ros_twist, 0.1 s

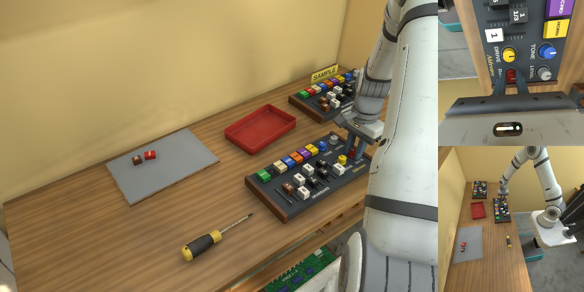R 385 -393 898, 1 -1 -100, 100 -1 1, 20. Base. Camera 3 267 1541, 65 -38 -66, -55 -83 -6

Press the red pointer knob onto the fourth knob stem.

twist: {linear: {x: 0.000, y: 0.000, z: 0.005}, angular: {x: 0.00, y: 0.00, z: 0.00}}
gripper: {position: 0.000}
cmd_vel: {linear: {x: 0.000, y: 0.000}, angular: {z: 0.00}}
